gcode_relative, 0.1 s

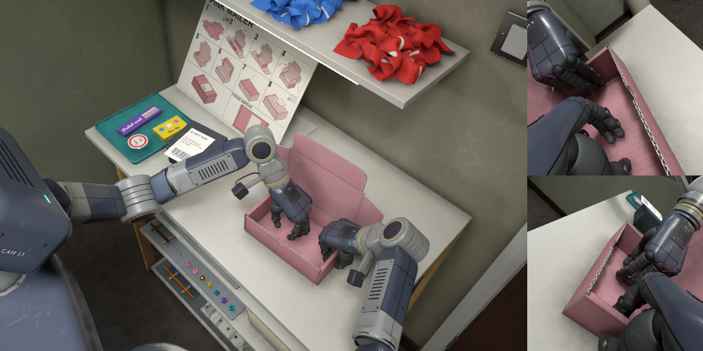R 556 -136 28, 6 6 -100, -8 100 6, 7, tips 16 26 124, 23 47 125, 6 48 125, -10 43 56, -22 41 53. L 545 -9 20, 0 9 -100, -17 98 9, 25, tips 16 -26 125, 24 -67 126, 6 -67 126, -10 -40 66, -21 -39 59. Base. Camera 47 -382 925, 48 44 -76, 71 -70 4

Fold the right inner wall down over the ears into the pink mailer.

T1 G91 G1 X-0.3 Y-0.3 Z0.2 A0.0 B0.0 C0.0 S0.5
T1 M100 (thumb) 0.1 1.9 0.0
T1 M100 (index) -0.8 -3.2 -1.8
T1 M100 (middle) 0.1 -3.9 -1.4
T1 M100 (ring) 0.0 -0.8 1.4
T2 G91 G1 X-0.3 Y-0.3 Z0.3 A0.0 B0.0 C0.0 S24.4
